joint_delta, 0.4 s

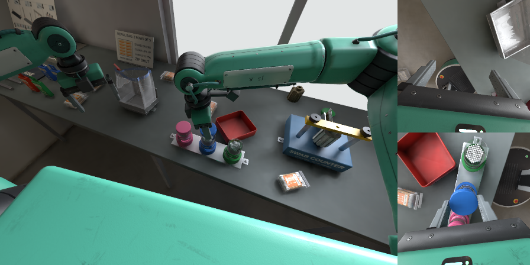R joints 100 4 -96 105 -83 95 -3, 433 64 129, 6 -22 -97, -97 -24 0, 54. L joints 125 85 -119 121 96 -94 79, 433 451 158, 0 0 -100, 69 -72 0, 110. Torso joints 577. Base. Camera 125 20 538, 56 14 -81, 24 -97 0

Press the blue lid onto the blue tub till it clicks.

R486495487503484489509494 B500500500
